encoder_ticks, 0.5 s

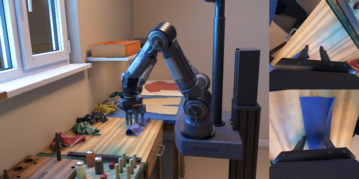R joints -8 45 2 110 -39 36 -46, 429 -130 777, 0 0 -100, -100 0 0, 61. L joints -9 25 9 116 -31 50 -11, 387 134 891, 0 0 -100, 77 64 0, 39. Torso joints 468. Base. Camera 44 1354 1353, 25 -94 -23, -97 -25 -4
1961,2557,2076,3296,1599,2454,1523,61,1950,2330,2156,3368,1698,2616,1928,39,468,0,0,2048

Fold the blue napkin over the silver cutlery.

1962,2557,2077,3295,1600,2456,1522,50,1950,2330,2156,3368,1698,2616,1928,39,468,0,0,2048
